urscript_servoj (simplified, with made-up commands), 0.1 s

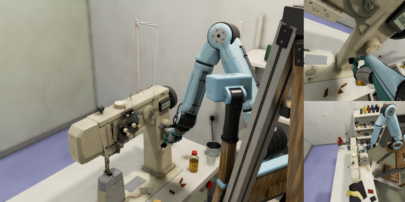R joints -5 30 26 143 -124 37 156, 603 102 219, -3 3 -100, 99 -17 -4, 0, tips 33 78 94, 30 110 121, 5 40 64, -10 37 59, -22 37 55. Torso joints 737. Camera -500 757 1054, 82 -40 -41, -44 -90 0
servoj([-0.0960, 0.5268, 0.4528, 2.4928, -2.1584, 0.6543, 2.7237])
rq_move(255)
set_thumb([0.033, 0.078, 0.094])
set_index([0.030, 0.110, 0.121])
set_middle([0.005, 0.040, 0.064])
set_ring([-0.010, 0.037, 0.059])
set_little([-0.022, 0.037, 0.055])
set_torso([0.737])

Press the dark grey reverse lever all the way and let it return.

servoj([-0.0776, 0.5891, 0.4481, 2.4878, -2.2081, 0.6778, 2.7523])
set_thumb([0.033, 0.078, 0.095])
set_index([0.028, 0.109, 0.122])
set_middle([0.005, 0.040, 0.065])
